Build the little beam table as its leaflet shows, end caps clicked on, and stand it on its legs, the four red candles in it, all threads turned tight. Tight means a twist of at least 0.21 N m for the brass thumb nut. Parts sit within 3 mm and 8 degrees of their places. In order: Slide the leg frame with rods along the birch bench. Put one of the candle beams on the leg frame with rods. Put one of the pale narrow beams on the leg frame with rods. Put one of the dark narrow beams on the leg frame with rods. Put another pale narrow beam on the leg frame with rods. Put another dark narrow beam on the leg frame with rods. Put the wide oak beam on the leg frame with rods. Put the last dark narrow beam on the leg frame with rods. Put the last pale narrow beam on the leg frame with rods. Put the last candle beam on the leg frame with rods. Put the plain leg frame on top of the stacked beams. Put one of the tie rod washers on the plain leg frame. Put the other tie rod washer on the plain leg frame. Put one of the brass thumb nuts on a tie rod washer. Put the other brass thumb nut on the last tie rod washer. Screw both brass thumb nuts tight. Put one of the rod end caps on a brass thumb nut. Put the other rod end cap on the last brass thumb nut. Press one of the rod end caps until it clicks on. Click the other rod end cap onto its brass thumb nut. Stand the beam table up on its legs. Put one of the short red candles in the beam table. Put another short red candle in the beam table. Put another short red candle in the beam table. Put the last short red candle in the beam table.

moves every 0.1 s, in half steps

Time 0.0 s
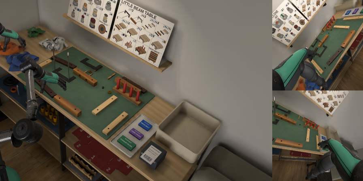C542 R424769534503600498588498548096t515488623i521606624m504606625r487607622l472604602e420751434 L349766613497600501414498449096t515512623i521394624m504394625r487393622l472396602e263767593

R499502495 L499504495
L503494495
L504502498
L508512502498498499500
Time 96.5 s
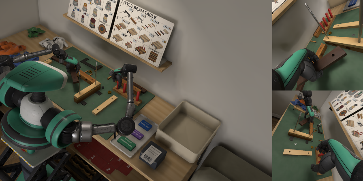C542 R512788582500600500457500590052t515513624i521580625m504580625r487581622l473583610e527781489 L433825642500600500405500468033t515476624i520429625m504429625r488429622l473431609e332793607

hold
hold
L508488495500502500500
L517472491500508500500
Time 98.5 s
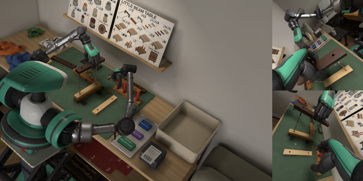C542 R512787582500600500457500590052t515513624i521580625m504580625r487581622l473583610e527781489 L467779610499600499426500567033t515477624i521429625m504429625r488429622l473431609e386779613

L507508488
hold
L498498499
hold
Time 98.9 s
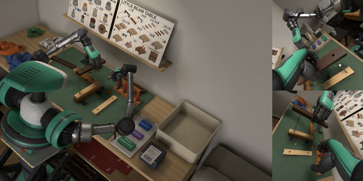C542 R512787582500600500457500590052t515513624i521580625m504580625r487581622l473583610e527781489 L468780608499600499426500567033t515477624i521429625m504429625r488429622l473431609e387780613

hold
L495498504
L489498510500498500500
L483498518e482496503
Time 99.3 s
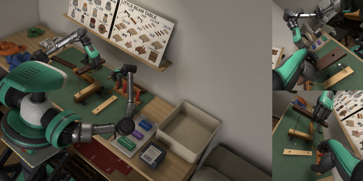C542 R512787582500600500457500590052t515513624i521580625m504580625r487581622l473583610e527781489 L467780609499600499426500567033t515477624i521429625m504429625r488429622l473431609e386780614

L479500520500498500500
L481502521500498500500
L484504516500496500500
L489504510
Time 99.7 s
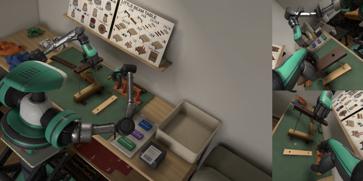C542 R512787582500600500457500590052t515513624i521580625m504580625r487581622l473583610e527781489 L463781613499600498424500565033t515477624i521429625m504429625r488429622l473431609e382780614

L494506506
L498510503
L499514502
L498516499
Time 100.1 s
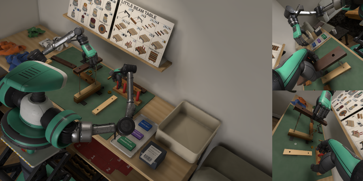C542 R512787582500600500457500590052t515513624i521580625m504580625r487581622l473583610e527781489 L463783614499600498424500565033t515477624i521429625m504429625r488429622l473431609e381781615

L498516499
hold
hold
hold
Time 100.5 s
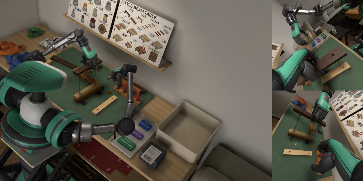C542 R512787582500600500457500590052t515513624i521580625m504580625r487581622l473583610e527781489 L462785614499600498424500565033t515477624i521429625m504429625r488429622l473431609e380783615

L501504498
L500512500
L500522500
L500528500
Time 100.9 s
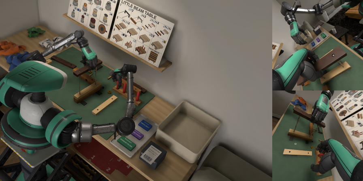C542 R512787582500600500457500590052t515513624i521580625m504580625r487581622l473583610e527781489 L463788614499600498424500565033t515477624i521429625m504429625r488429622l473431609e380784615

L498526499501500498500
L498518499
hold
L501502498
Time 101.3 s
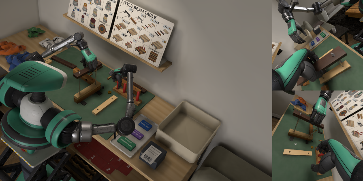C542 R512787582500600500457500590052t515513624i521580625m504580625r487581622l473583610e527781489 L462792614500600499424500565033t515477624i521429625m504429625r488429622l473431609e378787615

hold
Lt501477493i500514496r500503500
hold
L498502499
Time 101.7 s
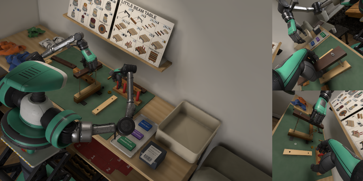C542 R512787582500600500457500590052t515513624i521580625m504580625r487581622l473583610e527781489 L463792614500600499424500565033t515477624i521429625m504429625r487429622l473431609e378787615

L498508499t501476492m501507497r500504499
L500518500t501475492i500515496
L500532500
L500542500t502472491i500516496m500508498
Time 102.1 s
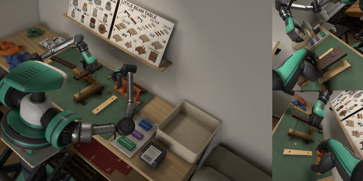C542 R512787582500600500457500590052t515513624i521580625m504580625r487581622l473583610e527781489 L463797614500600499424500565033t515477624i521430625m505429624r487429622l473431609e377789615

L498550499t502471491
L500550500e484520500
L500552500m500508497e484518500
L500550500
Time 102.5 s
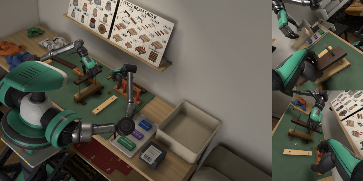C542 R512787582500600500457500590052t515513624i521580625m504580625r487581622l473583610e527781489 L463807614499600499424500565032t516477624i522429625m504429625r487429622l473431609e374793615

L498550499t501473492
L498550499
L500550500t501474492i499515496m500507498
L500550500
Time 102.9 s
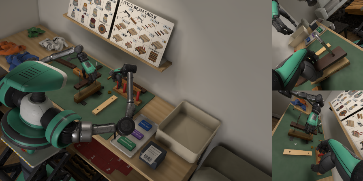C542 R512787582500600500457500590052t515513624i521580625m504580625r487581622l473583610e527781489 L463818614500600499424500565033t516477624i521429625m504429625r487429622l473431609e371798614

L500550500t501475492
L500550500
L500550500
L500546500
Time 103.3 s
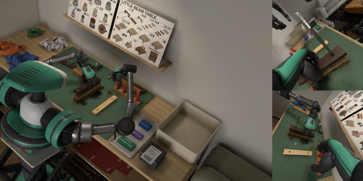C542 R512787582500600500457500590052t515513624i521580625m504580625r487581622l473583610e527781489 L463828614500600499424500565033t516477624i521429625m504429625r487430622l473431609e370803613

L500538500
L500528500
L500518500
L500512500t500487497i500508498m500504499r500502500
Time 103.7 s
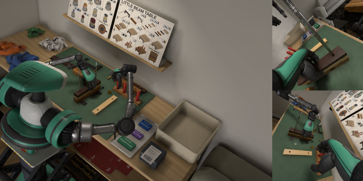C542 R512787582500600500457500590052t515513624i521580625m504580625r487581622l473583610e527781489 L463833614500600499424501565033t516477624i521429625m504429625r487430622l473431609e369805613

Lt499500500i500501500m500500501r500500501
Lt500501500i500499500m500499500r500499500l500499500
Lt500501500i500498500m500498500r500498500l500498500
Lt500501500i500498500m500497500r500497499l500497500
Lt500502500i500497500m500497500r500497500l500496500
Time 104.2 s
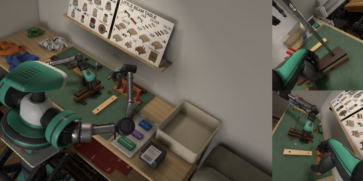C542 R512788582500600500457500590052t515513624i521580625m504580625r487581622l473583610e527781489 L463834614500600499424500565037t516479624i521427625m504427625r487427622l473430609e369806613

Lt500509500i500492500m500492500r500491500l500488500
Lt500508500i500493500m500494500
Lt500505500
Li500499500l500497500
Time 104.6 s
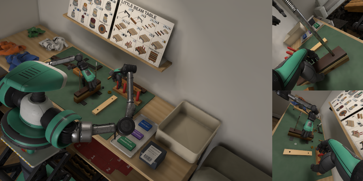C542 R512787582500600500457500590052t515513624i521580625m504580625r487581622l473583610e527781489 L463834614500600499424500565052t515487624i521420625m504420625r487419622l473418609e369806613

Lr500500499
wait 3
L498484499
L498470499e501482505
L496460500500498500500
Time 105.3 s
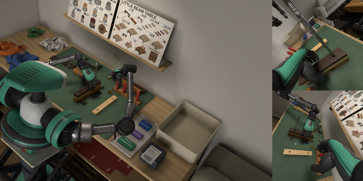C542 R512787582500600500457500590052t515513624i521580625m504580625r487581622l473583610e527781489 L463831614500600499424501565052t515487624i521420625m504420625r487419621l472417609e369804613

L487462502500494500500t500501500i500499500m500499500r500499500l500499500
L464470506500482500500
L438478514500466500500m500499500
L411488533500446500500
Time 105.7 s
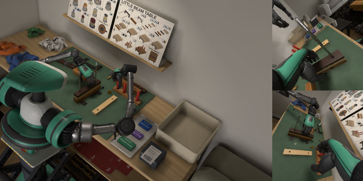C542 R513788582500600500457500590052t515513624i521580625m504580625r487581622l473583610e527781489 L456825615500600499417500555053t515487624i521419625m504419625r487418621l472416609e361802613

L397492548500430500500
L394498561500420500500
L402502568500418500500
L409506572500418500500
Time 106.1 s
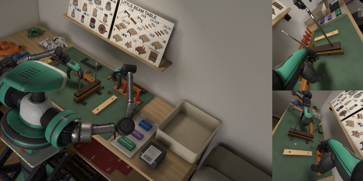C542 R512787582500600500457500590052t515513624i521580625m504580625r487581622l473583610e527781489 L436824627501600499400501507054t515487624i521419625m504419625r487418621l472416609e335797607

L414508575500420500500
L416510576500420500500
L417512577500418500500
L420514576500418500500
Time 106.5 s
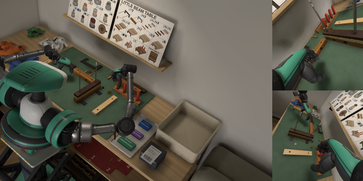C542 R512787582500600500457500590052t515513624i521580625m504580625r487581622l473583610e527781489 L419826642501600500412501453054t515487624i521419625m504419625r487418621l472416609e320789599

L425516576500418500500
L425518576500418500500
L425520576500418500500
L424520574499416502500
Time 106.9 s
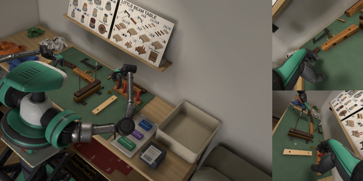C542 R512787582500600500457500590052t515513624i521580625m504580625r487581622l473583610e527781489 L404830657501600500451501413054t515487624i521419625m504419625r487418621l472416609e316786595

L426522570499416502500
L427522568499418502500
L426524566502418501500e522520518
L425524560502418501500e526520520
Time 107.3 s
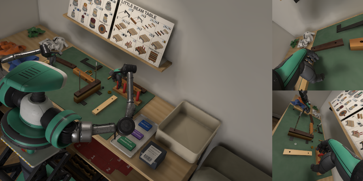C542 R512787582500600500457500590052t515513624i521580625m504580625r487581622l473583610e527781489 L389834671501600500505500400054t515487624i521419625m504419625r487418621l472416609e319789598

L425522553499418502500e531520523
L422524542497418501500
L425524532499422502500
L431522515499432502500
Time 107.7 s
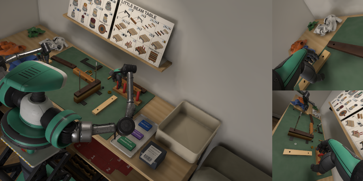C542 R512788582500600500457500590052t515513624i521580625m504580625r487581622l473583610e527781489 L373839680501600500557500418054t515487624i521419625m504419625r487418621l472416609e324792601

L441518502499444502500
L456512492499460502500
L471508490499476502500
L486502492
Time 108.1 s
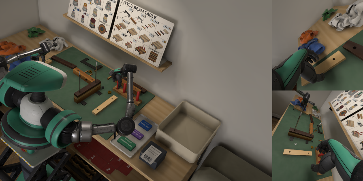C542 R512787582500600500457500590052t515513624i521580625m504580625r487581622l473583610e527781489 L364841680500600500579500439054t515487624i521419625m504419625r487418621l472416609e325794602

L496500495500496500500
hold
hold
L500500500
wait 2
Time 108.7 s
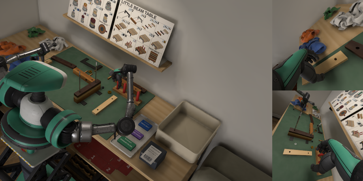C542 R512787582500600500457500590052t515513624i521580625m504580625r487581622l473583610e527781489 L363841680500600500580500440054t515487624i521419625m504419625r487418621l472416609e324794602

L500500500
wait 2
L499510497
L500520493
L500530493
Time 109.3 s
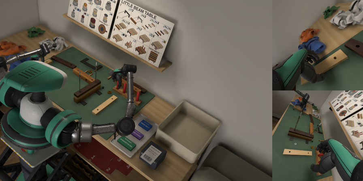C542 R512787582500600500457500590052t515513624i521580625m504580625r487581622l473583610e527781489 L363844679500600500580500440054t515487624i521419625m504419625r487418621l472416609e324794601

L499530497
L498526499
L500518500
L500508500
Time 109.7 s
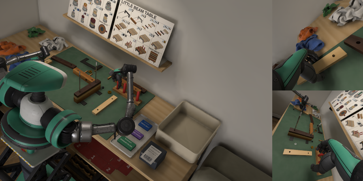C542 R512787582500600500457500590052t515513624i521580625m504580625r487581622l473583610e527781489 L363849679500600500580500440054t515487624i521419625m504419625r487418621l472416609e324795601

hold
hold
Lt500494500i500506500m500505500r500506500l500506500
Lt500489500i500511500m500511500r500511500l500512500
Lt500488500i500512500m500512500r500512500l500512500
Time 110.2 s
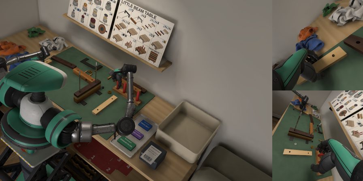C542 R512787582500600500457500590052t515513624i521580625m504580625r487581622l473583610e527781489 L363849679500600500580500440040t515481625i521426625m504426625r487426621l472424609e324795601

Lt500496500i500502500m500501500r501505500l500505500
Lt501485497i499507499m500502499r501503500l500503500
Lt502470490i499514496m500505498r501503499
Lt504461484i499521494m500510497r500505499
